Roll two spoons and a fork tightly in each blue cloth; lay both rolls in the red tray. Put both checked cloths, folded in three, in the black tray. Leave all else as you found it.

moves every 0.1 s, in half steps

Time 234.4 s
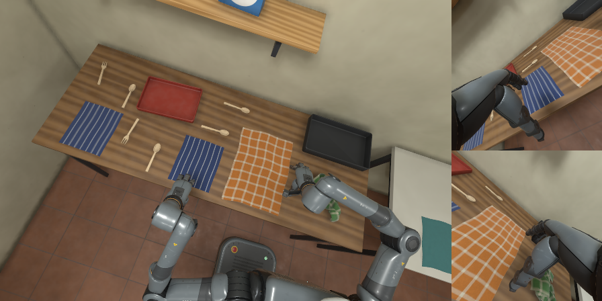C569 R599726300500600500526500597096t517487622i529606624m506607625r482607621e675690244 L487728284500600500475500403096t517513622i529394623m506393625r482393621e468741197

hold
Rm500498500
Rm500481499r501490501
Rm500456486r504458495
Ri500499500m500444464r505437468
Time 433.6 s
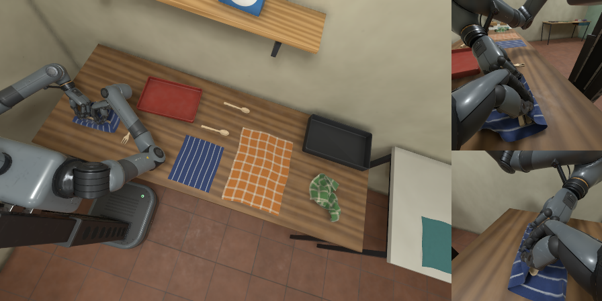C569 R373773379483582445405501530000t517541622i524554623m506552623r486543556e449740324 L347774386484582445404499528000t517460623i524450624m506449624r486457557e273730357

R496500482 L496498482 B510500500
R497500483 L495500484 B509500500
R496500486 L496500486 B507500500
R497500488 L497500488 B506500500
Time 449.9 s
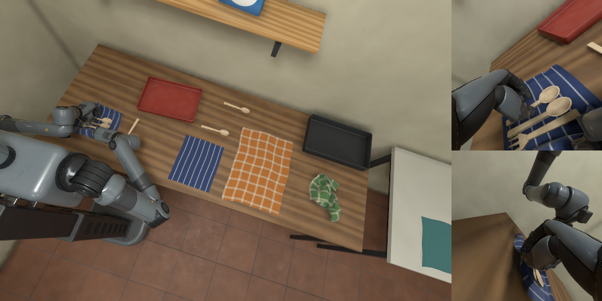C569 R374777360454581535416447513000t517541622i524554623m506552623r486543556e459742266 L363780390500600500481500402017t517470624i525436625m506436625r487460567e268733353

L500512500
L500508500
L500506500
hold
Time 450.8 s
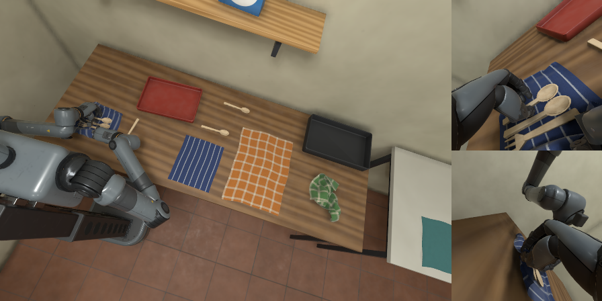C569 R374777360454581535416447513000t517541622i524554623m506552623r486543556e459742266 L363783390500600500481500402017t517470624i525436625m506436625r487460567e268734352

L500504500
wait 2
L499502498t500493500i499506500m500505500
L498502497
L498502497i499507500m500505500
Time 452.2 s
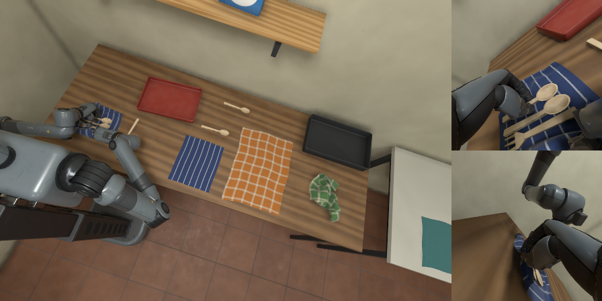C569 R374777360454581535416447513000t517541622i524554623m506552623r486543556e459742266 L363783389500600500481500402006t516464624i524443625m506441625r487460563e268734351

Lr500500497
hold
hold
Lr500499498
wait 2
L500500500r500499499
L500498500
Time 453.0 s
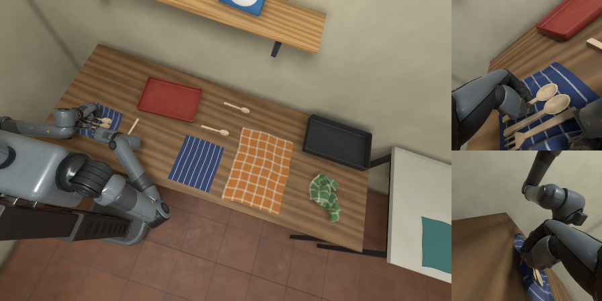C569 R374777360454581535416447513000t517541622i524554623m506552623r486543556e459742266 L363783389500600500481500402006t516464624i524443625m506441625r487459558e268734351

L500494500
L500490500
L500488500
L500488500
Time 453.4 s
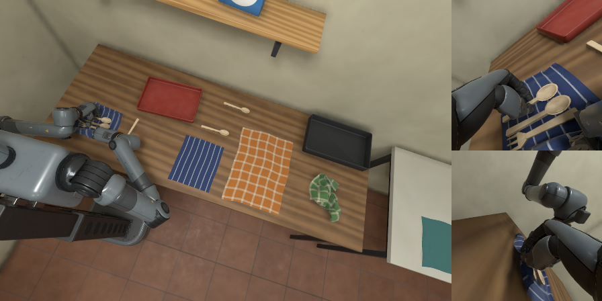C569 R374777360454581535416447513000t517541622i524554623m506552623r486543556e459742266 L363781389500600500481500402006t516464624i524443625m506441625r487458558e268734352

L500488500
L500488500
L500490500
L500492500
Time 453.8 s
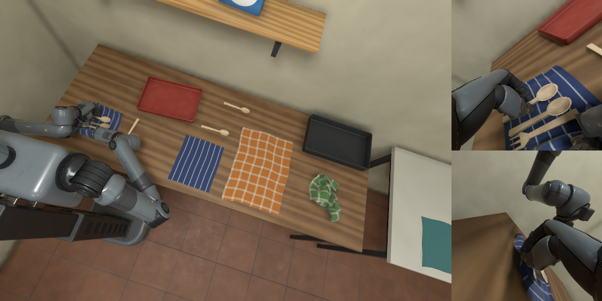C569 R374777360454581535416447513000t517541622i524554623m506552623r486543556e459742266 L363779389500600500481500402006t516464624i524443625m506441625r487458558e268733352

hold
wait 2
L501500497
L500498493500498500500
L499496487500496500500e498500501
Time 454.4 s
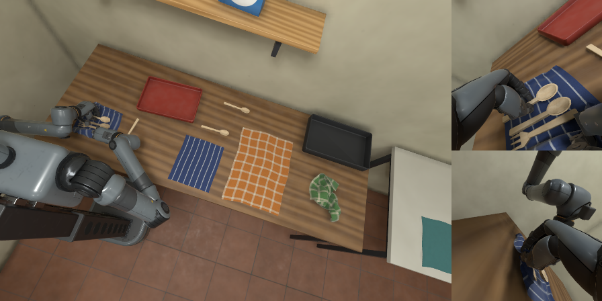C569 R374777360454581535416447513000t517541622i524554623m506552623r486543556e459742266 L363778389500600500482500402006t516464624i524443625m506441625r487458558e268734352

L498496485500496500500
L498496485500496500500
L498498482
L499500479500498500500
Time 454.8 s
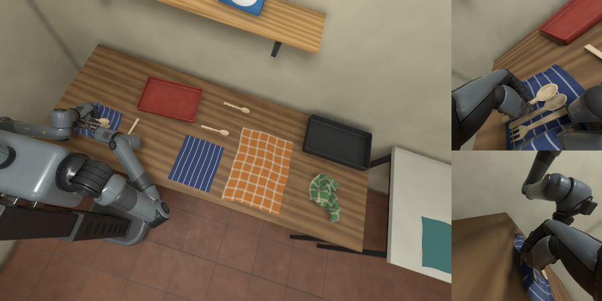C569 R374777360454581535416447513000t517541622i524554623m506552623r486543556e459742266 L362777385500600500484500401006t516464624i524443625m506441625r487458558e268734351

L498502482500496500500
L497504483
L498506485
L498508489
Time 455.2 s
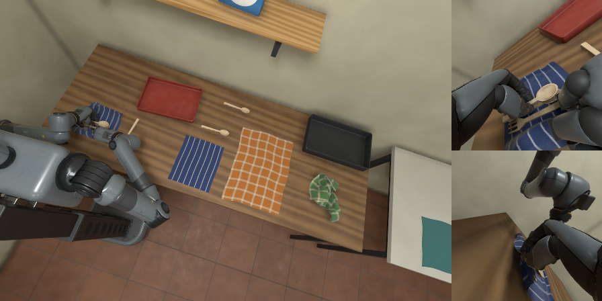C569 R374777360454581535416447513000t517541622i524554623m506552623r486543556e459742266 L362778382500600500486500401006t516464624i524443625m506441625r487458558e268735349

L500510496
L500510500
hold
L500502500500498500500
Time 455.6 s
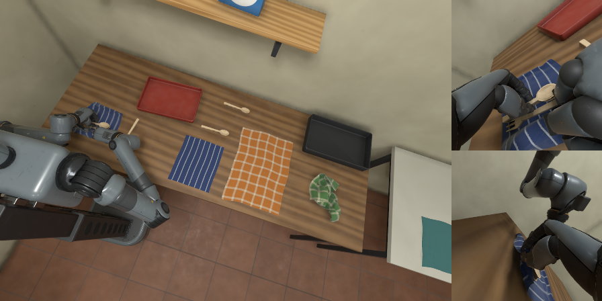C569 R374777360454581535416447513000t517541622i524554623m506552623r486543556e459742266 L362780381500600500486500401006t516464624i524443625m506441625r487458558e268736349

hold
hold
L500502500
L500504500
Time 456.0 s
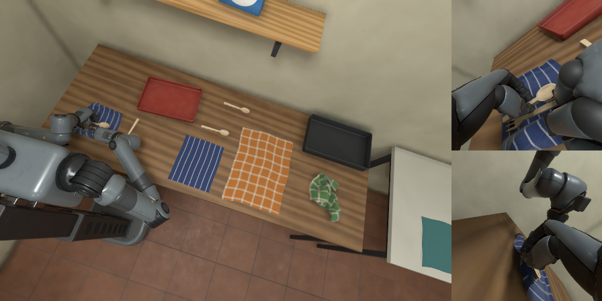C569 R374777360454581535416447513000t517541622i524554623m506552623r486543556e459742266 L362780381500600500487500401006t516464624i524443625m506441625r487458558e268736348

hold
hold
Lt501495499i500503499m500502499
Lt500501500i500501500m500501500
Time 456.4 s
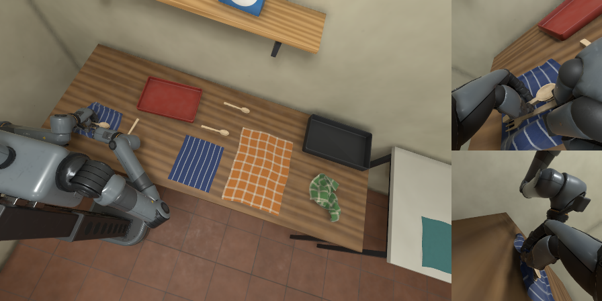C569 R374777360454581535416447513000t517541622i524554623m506552623r486543556e459742266 L362780381500600500487500401006t516465624i524443625m506441625r487458558e268736348

Li500499500m500499500
Lt500501500i500498500m500498500
Lt500501500i500497500m500497500
Lt500503500i500497500m500497500
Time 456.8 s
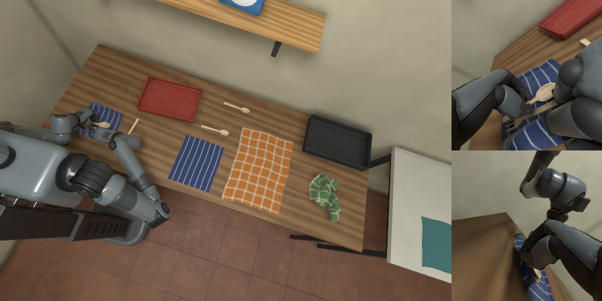C569 R374777360454581535416447513000t517541622i524554623m506552623r486543556e459742266 L362780381500600500487500401010t516466624i525441625m506439625r487458558e268736348

Lt500507500i501494500m500493500r500501503
Lt501507499i500495499m500495500r500501505
Lt501506499i500497499m500499500r500502506
Lr500501505
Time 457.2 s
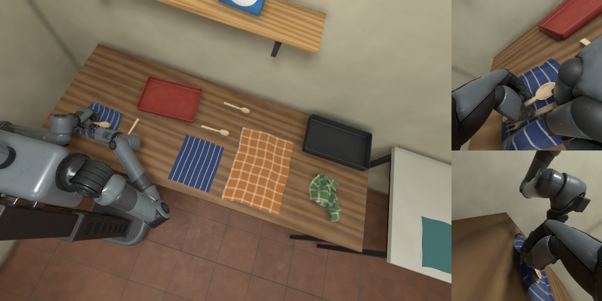C569 R374777360454581535416447513000t517541622i524554623m506552623r486543556e459742266 L362780381500600500487500401020t517471624i525436625m506434625r487459562e268736348

Lt500501500r500500504
Lt500498500m500501500
hold
hold
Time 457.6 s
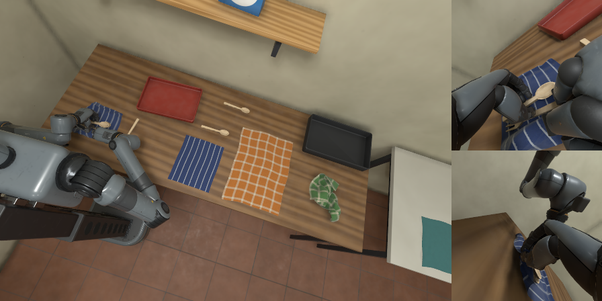C569 R374777360454581535416447513000t517541622i524554623m506552623r486543556e459742266 L362781381500600500487500401019t517472623i525435624m506436625r487460566e268736348

L500498500
L500496500
L500492500
L500488500
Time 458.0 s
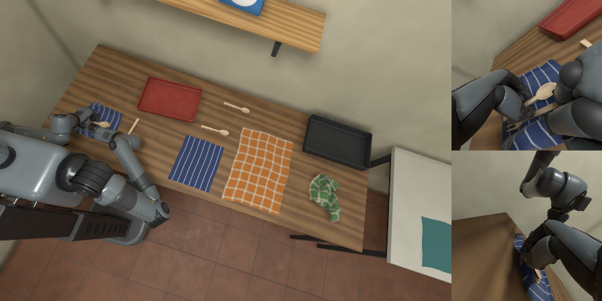C569 R374777360454581535416447513000t517541622i524554623m506552623r486543556e459742266 L362779381500600500487500401019t517471623i525435624m506436625r487460566e268736348

L500482500
L500476500
L496472498500504500500
L488468496500510500500e479478508
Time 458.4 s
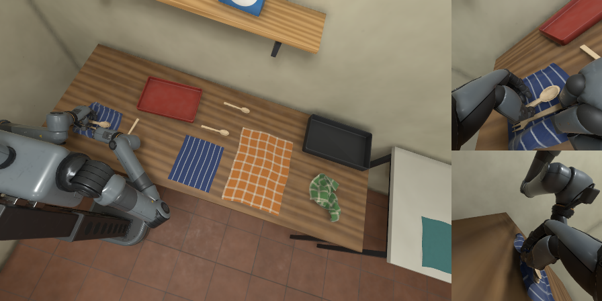C569 R374777360454581535416447513000t517541622i524554623m506552623r486543556e459742266 L361774380500600500484500401019t517471623i525435624m506436625r487460566e267735349

L481470495500512500500e471480492
L481478495500512500500e479510452
L481484493499512498500e507562378
L481484493501512497500e546596316
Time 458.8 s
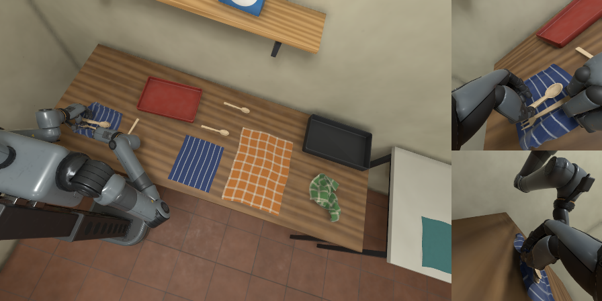C569 R374777361454581535416447513000t517541622i524554623m506552623r486543556e459742265 L357769379501600499475499403019t517471623i525435624m506436625r487459566e264738337

L472488496503508501500e585588292
L471494499502506503500e596556325
L482500502e561522405
L494502501e520506471
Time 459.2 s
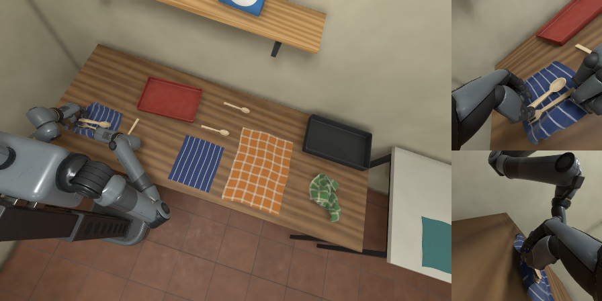C569 R374777360454581535416447512000t517541622i524554623m506552623r486543556e459742266 L353768379500600500471500404019t517471623i525435624m506436625r487459566e280751304

hold
hold
hold
hold
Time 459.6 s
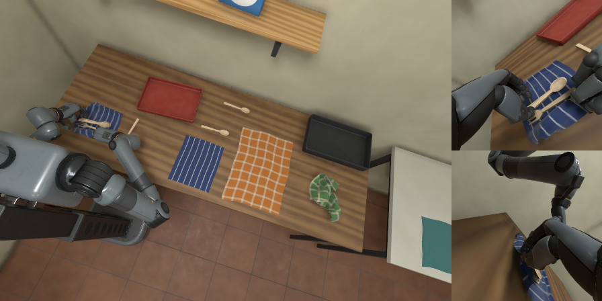C569 R374777360454581535416447513000t517541622i524554623m506552623r486543556e459742266 L353768379500600500471500404019t517471623i525435624m506436625r487460566e280751303

hold
hold
hold
R501500502
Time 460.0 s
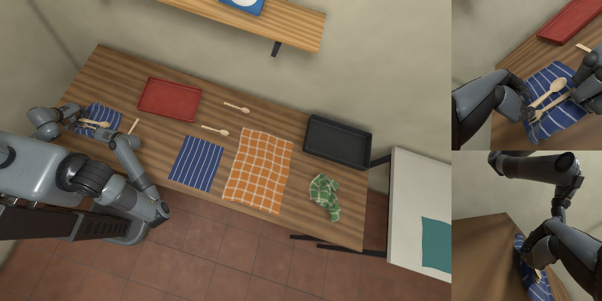C569 R374777360454581535416447513000t517541622i524554623m506552623r486543556e459742266 L353768379500600500471500404019t517471623i525435624m506436625r487459566e280751303

R502500503 B498500500
R503500508 B496500500
R502500511 B494500500
R501498513 B493500500
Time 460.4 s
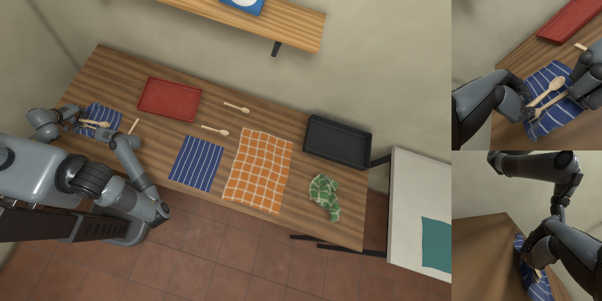C569 R374777361454581535416447512000t517541622i524554623m506552623r486543556e459742266 L353768377500600500471500404019t517471623i525435624m506436625r487459566e280751302

R502500515 B491500500
R504500518 B490500500
R506500522 B489500500
R508500524 B488500500
